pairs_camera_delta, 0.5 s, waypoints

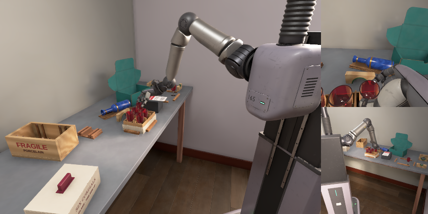R -113 -16 997, -52 85 -9, -62 -30 72, 22, tips 13 15 104, 13 62 105, 5 38 53, -8 36 47. Base. Camera 468, 0 -92 -39

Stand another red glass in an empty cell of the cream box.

position x=+0 y=+6 z=+3 rotation rx=-0.1 ry=+0.3 rz=+0.2 grip=+5 thumb thumb_x=+0 thumb_y=-4 thumb_z=+0 index index_x=-1 index_y=+4 index_z=+0 middle middle_x=+0 middle_y=+0 middle_z=+0 ring ring_x=+0 ring_y=+0 ring_z=+0 | base forward=+0 left=-1 turn_left=+0.0
